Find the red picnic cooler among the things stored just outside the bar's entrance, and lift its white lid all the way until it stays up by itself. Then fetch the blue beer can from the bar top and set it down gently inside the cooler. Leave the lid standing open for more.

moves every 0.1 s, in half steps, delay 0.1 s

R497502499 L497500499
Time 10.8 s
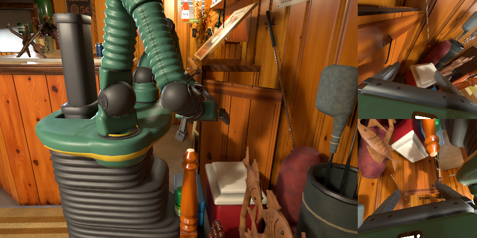C519 R525564433539548578408513538110e467468411 L545585576565552444449475417110e482488571

B498504504
B491515513
B483528524
B477539533
B473545539
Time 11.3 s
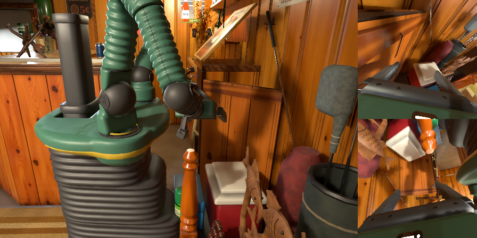C519 R523565444535548581406512533110e466468418 L535584588568553449454476415110e475488579

B472545540
B476539535
B482528526
B490515515
hold
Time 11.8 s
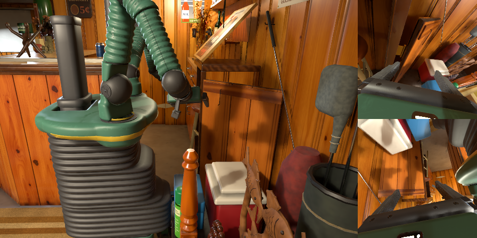C519 R513564479525549583403513521110e460468444 L509586623574551456464474410110e448488605

hold
hold
hold
hold
L496506508
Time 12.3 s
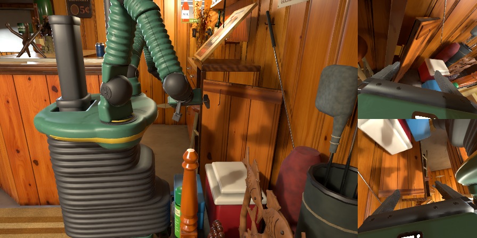C519 R514565477524548584403513521110e461469445 L508585621574552457465475410110e447488605

hold
hold
hold
hold
R513506508493492492460 L503506484510510491480
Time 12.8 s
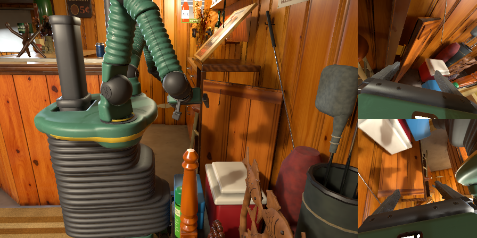C519 R514564478524549584403513521110e460468446 L508585622574552457465475410110e447488606

R528508521484484484460 L507512470517518482500
R536508526481480481460 L509516463521522479500
R536508526481480481460 L507516464522524478500
R535510525482480483465 L507514464522524476500
R535510525481480481500 L509514463522524476500
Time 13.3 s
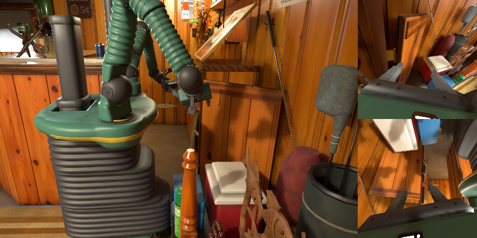C519 R522566484519557580404528503057e462469448 L510588615574547452447497415090e446490608

R535508525481482481500 L509514462521522479500
R535508525481482481500 L507514462521522479500
R536508522481480481500 L506514465521524479500
R536508522481480481500 L507516464522524478500
R537508524481482481500 L509516463522522478500
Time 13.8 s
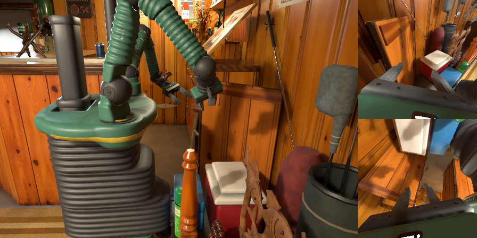C519 R532568491515568572412542479044e465469450 L512592605572542445433524430090e447494611

R537508524481482481500 L507516462520522477500
R535508525481480481500 L505516463520524477500
R537508524481480481500 L507516462522524478500
R538508521481480481500 L507516462522522478500
R536508522483482480500 L507514462521522479500
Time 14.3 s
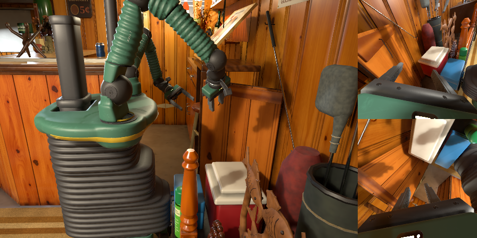C519 R542570498515577562426550456044e469470452 L515596596568539438428551453090e448499615

R537508524483482480500 L506516465521524479500
R537506524481480481500 L506516465522524478500
R539506523481480481500 L507516464522522478500
R539506523481480481500 L507516464521522479500
R539506523481480481500 L506516465521524479500
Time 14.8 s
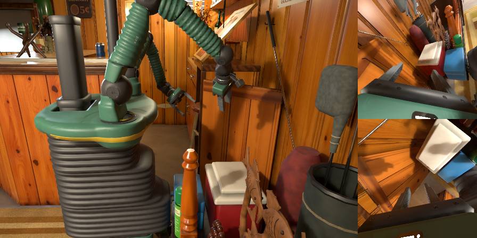C519 R551571504517583553443552437044e475473455 L517600588563538432433570477090e450502617

R537508524481482481500 L506516465522524478500
R537508524483482478500 L507516464522522478500
R539506523483480480500 L505518463521522479500
R538504521481480481500 L505518463521522479500
R539506523481480481500 L507518464522522478500
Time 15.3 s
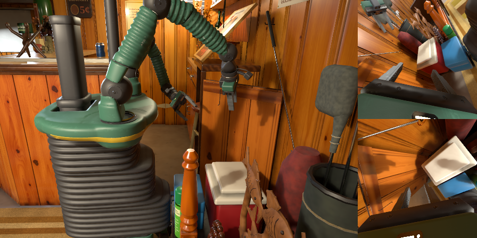C519 R563573512524588541467547418044e481476460 L519605578555540427449585508090e452506618

R539506523481480481500 L506518465522524478500
R539506523481480481500 L506516465522524478500
R539506523481482481500 L506516467521522479500
R537504524481482481500 L506518467521522479500
R539504523481480481500 L506518465522522478500
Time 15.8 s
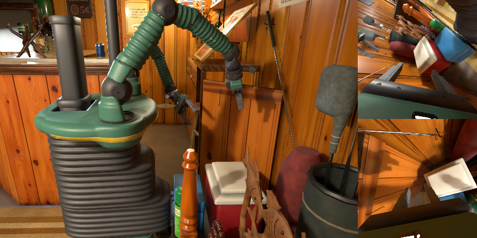C519 R573574518532590531488536408044e487480468 L521608569549544424469590531090e456508619

R539504523483480480500 L507518464522524476500
R539506523483480480500 L507518464522524478500
R536504522483482480500 L507516468521520479500
R523502512488488487500 L502510480513512488500
hold
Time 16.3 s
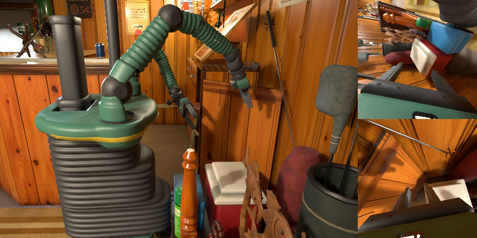C519 R584575525542588523512519403044e491485476 L523613560542549424497585553090e459511619

R499500498
L497502499500500500500
hold
R497506499 L499508498
R497516499e500516500 L499516498e501512497
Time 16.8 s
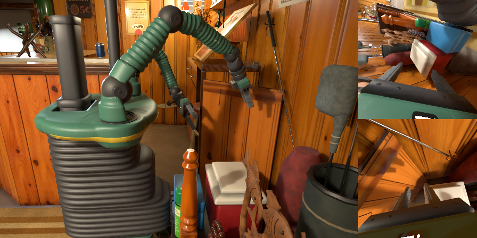C519 R585575525543587522513518403044e491486477 L523613560542550424498584554090e459511619

R497528499e499530498 L499528498e501522496
R499538496e499540498 L499538498e499532496
R499546496e500542500 L499546498e500540500
R497556499e503546503 L497556499e501550504
R497550499e503544501 L497552499e503544501
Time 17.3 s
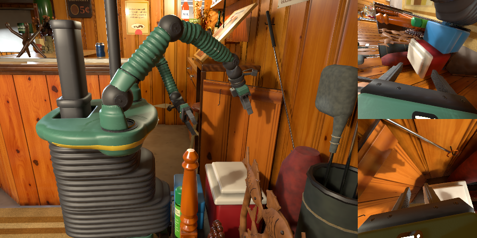C519 R585585525543587522513518403044e491493477 L523623560542550424498584554090e460519619

R499544498e500542500 L497544499e501538497
R499542496e500542500 L499540498e499536498
R497540497e498542501 L499540496e499534496
R497544499e500544500 L499544498e501540497
R497544499e500544500 L497544499e499538498
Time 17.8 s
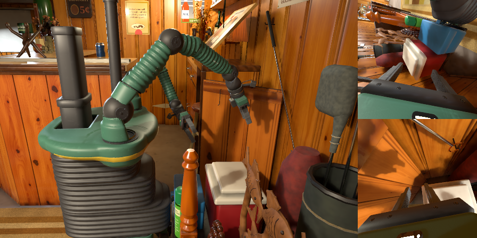C519 R585595525543587522513518403044e492505477 L523634560542550424498584554090e460531620

R499544498e500542500 L497544499e499538498
R499540498e498540501 L499540498e499536498
R497542499e500540500 L499542498e501536497
R497540499e498540501 L499540498e501534496
R499542498e498542501 L499542498e499538498
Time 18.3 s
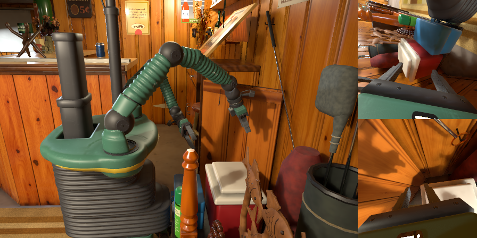C519 R585608525543587522513518403044e492516477 L523646560542550424498584554090e460542620

R499542498e500542500 L499542498e499538498
R497544499e500542500 L497542499e499538498
R497542499e498540501 L497542499e499536496
R497542499e498542501 L497542499e499536498
R499540496e500542500 L499542498e501536497
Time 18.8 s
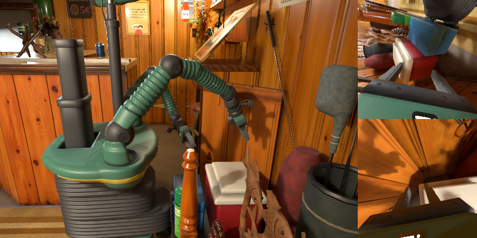C519 R585618526543587522513518403044e492527477 L523656560542550424498584554090e460554620

R499536498e497540499 L499536498e499532496
R499526498e497534497 L500526500e498522492
R497514499e497520499 L500514500e498510494
hold
hold
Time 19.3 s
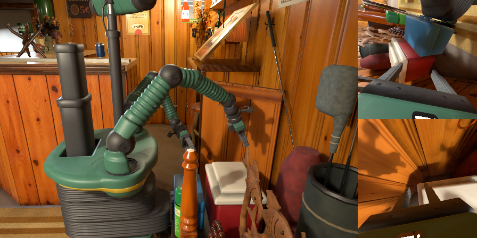C519 R585625525543587522513518403044e491536477 L523664560542550424498584554090e459561619

L497504499
hold
hold
R514516498 L511518469508506504478
R529530497 L525534440513512508500
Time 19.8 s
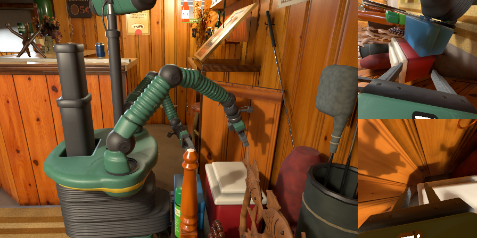C519 R585625525543587522513518403044e491536477 L523664560542550424498584554090e459561619

R537540497501500502500 L533542425516514512500
R537538497 L531542425516514512500
R535536497 L524540425517516514500
R533536498503500501500 L524540429515518514500
R533538498 L527530454509516514500
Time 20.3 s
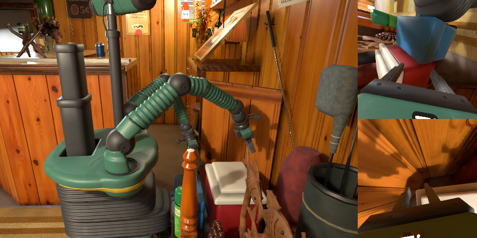C519 R594635525542588522513518403044e500545479 L531675540524564427498575566076e478564610

R535536497 L529518478500514513500
R534534500500500500500 L527514492492512509500
R534536500 L522516491487508506500
R531542499 L515516489477502507500
R525544498500502500500 L509514489468498506500
